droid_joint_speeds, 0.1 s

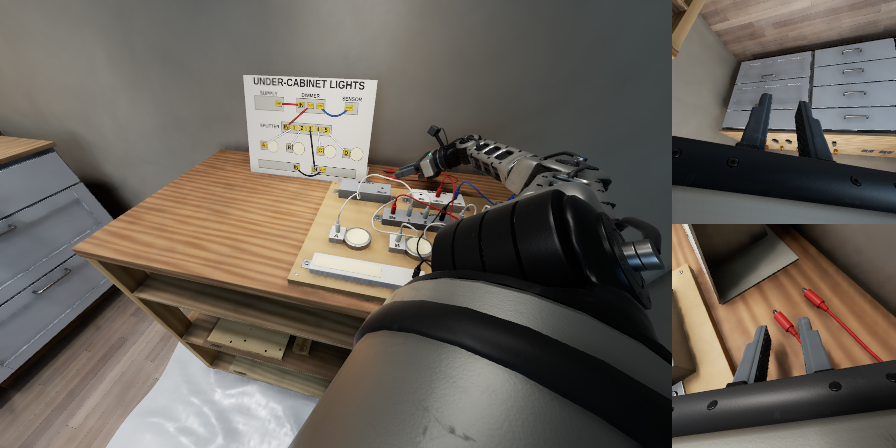R joints 131 108 -134 52 -43 54 -76, 334 -735 38, 82 3 -57, 4 -100 0, 30. L joints 131 69 -112 92 -86 72 17, 531 399 257, 58 -5 -82, 8 100 0, 26. Torso joints 399. Base. Head -52 41. Camera 92 -67 400, 46 -60 -66, -79 -61 0

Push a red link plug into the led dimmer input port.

[0.05, -0.31, -0.51, -0.33, 0.66, 0.10, -0.38, 0.73, 0.01, -0.02, 0.01, -0.03, 0.01, 0.02, -0.01, 0.77, -0.010, 0.000, 0.000, 0.00, 0.00, 0.00]
